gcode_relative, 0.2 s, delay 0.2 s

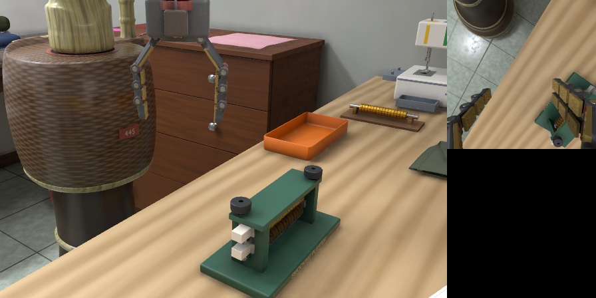R 558 -154 168, -1 0 -100, 75 66 -1, 109. Camera 1055 -620 383, -61 70 -38, 75 66 1

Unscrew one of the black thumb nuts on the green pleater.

G91 G1 X32.4 Y-13.4 Z-3.5 A-0.2 B0.1 C-21.5 S50.3
